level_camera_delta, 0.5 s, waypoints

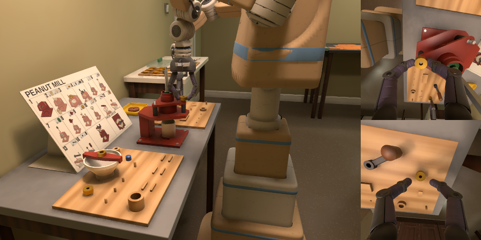R -10 412 1384, 0 100 0, 15 0 99, 38, tips 0 -28 146, 0 27 147. L 5 296 983, 0 100 0, -99 0 10, 22, tips 0 20 146, 0 -19 146. Base. Camera 478, -1 37 93, 100 2 0

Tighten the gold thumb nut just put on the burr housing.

R500500500500500500501t500500500i500500500 L501499500500624499485t500485494i500519492 B500500500
